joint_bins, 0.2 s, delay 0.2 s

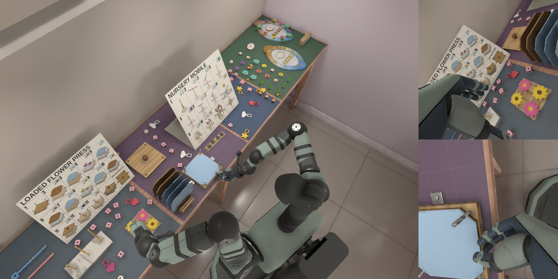R joints 98 39 61 125 35 30 114, 468 -53 48, 67 68 -28, -16 -24 -96, 8, tips 12 29 105, 19 49 105, 5 49 105, -8 34 55. L joints 167 1 -63 123 -46 -20 -32, 373 420 275, 0 0 -100, -100 0 0, 81, tips 13 10 103, 18 -89 104, 3 -90 105, -11 -90 102. Torso joints 673. Base. Camera 29 432 1407, 40 -36 -84, -62 -78 4

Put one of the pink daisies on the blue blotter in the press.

139 130 134 136 140 121 141 25 128 128 128 128 128 128 128 128 128 128 128 128 128 128 128 128 128 128 128 255 128 128 128 128 128 128 128 128 128 128 128 128 128 128 128 128
